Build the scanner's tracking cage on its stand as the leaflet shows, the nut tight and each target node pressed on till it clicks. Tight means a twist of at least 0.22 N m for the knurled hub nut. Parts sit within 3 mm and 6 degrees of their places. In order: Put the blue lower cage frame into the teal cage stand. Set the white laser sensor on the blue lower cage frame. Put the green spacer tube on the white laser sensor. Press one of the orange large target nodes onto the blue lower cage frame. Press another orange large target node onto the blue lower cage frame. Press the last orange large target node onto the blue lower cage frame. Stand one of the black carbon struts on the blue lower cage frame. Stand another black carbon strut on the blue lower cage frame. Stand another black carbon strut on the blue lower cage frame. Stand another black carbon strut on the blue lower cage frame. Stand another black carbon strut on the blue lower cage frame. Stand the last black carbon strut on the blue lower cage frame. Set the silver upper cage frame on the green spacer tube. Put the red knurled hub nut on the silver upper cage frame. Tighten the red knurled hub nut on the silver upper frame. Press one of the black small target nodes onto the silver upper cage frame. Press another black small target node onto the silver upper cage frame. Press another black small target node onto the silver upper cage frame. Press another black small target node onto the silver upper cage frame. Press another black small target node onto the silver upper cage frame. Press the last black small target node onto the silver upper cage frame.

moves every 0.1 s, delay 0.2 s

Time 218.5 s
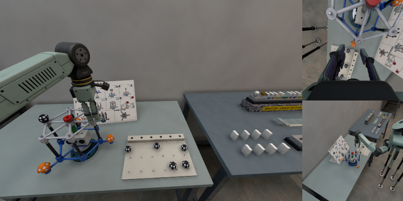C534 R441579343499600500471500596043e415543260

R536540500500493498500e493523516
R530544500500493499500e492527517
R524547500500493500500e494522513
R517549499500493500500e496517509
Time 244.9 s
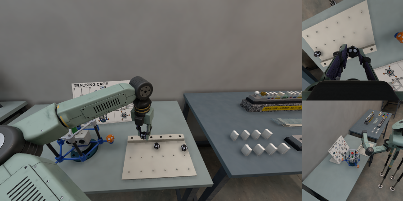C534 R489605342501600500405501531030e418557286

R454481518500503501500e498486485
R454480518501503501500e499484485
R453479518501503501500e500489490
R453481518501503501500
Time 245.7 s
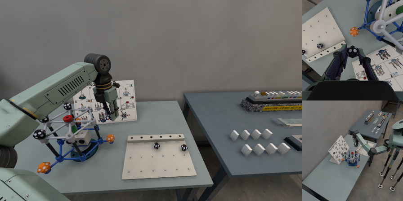C534 R448588357501600500408501540030e416552276

R455483518501502501500
R461486516501503501500
R468490513
R477495509500501501500
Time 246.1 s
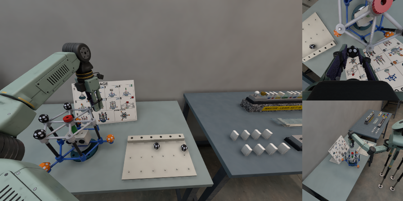C534 R428580364501600500410501544030e418550280

R487499506500501501500
R495500504
hold
R500500500
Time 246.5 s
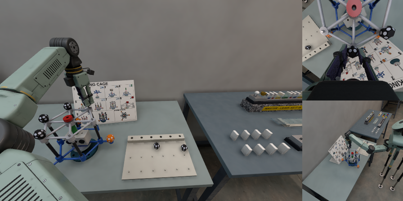C534 R417577368501600500411501546030e421549285

hold
hold
hold
hold
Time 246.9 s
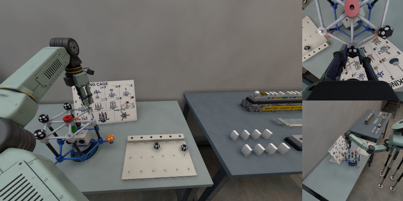C534 R417577369500600500411500546030e421549285

R501503500
R502507500501501500500
R501510500
R501510500
R500510500
R500510500
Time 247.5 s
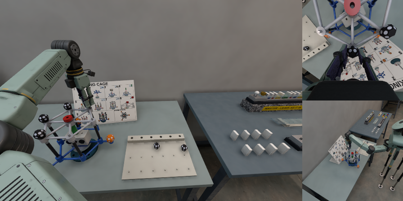C534 R417579369500600501412500547030e420550284

R500509500
R500513500
hold
hold
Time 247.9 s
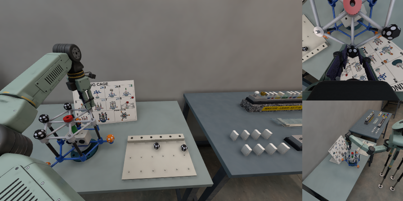C534 R417582369500600501412499547030e419552283

R500507500
R500502500499500499513
R500501500
R500501500500500500500
hold
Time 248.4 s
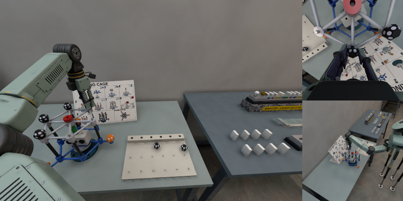C534 R417582369500600500412500547030e419551284

hold
hold
R500498500
R500493500
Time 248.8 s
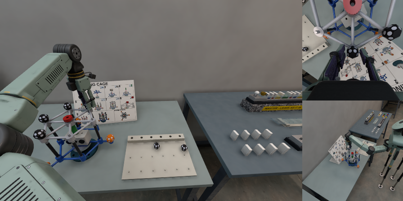C534 R417582369500600500412500547043e419552284

R500486500
R502479500
R505476498
R514483495
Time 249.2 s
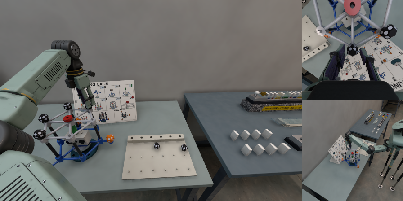C534 R418578369500600500412500547043e420550284

R525492491
R537502487
R544510484
R548516483500499499500
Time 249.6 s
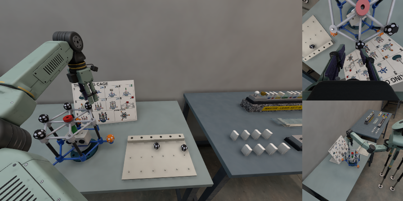C534 R425572366500600500412500547043e422546283

R547519483500497499500
R547521483499496499500
R549522484499495499500
R548523487500494499500
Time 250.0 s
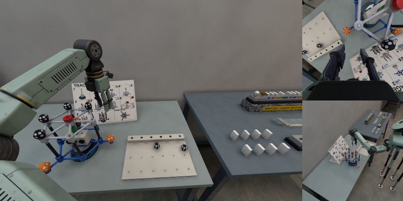C534 R446579359499600501410499544043e419547278

R547523488500494499500
R548523489499494499500
R549522491499494499500
R549522493500494499500
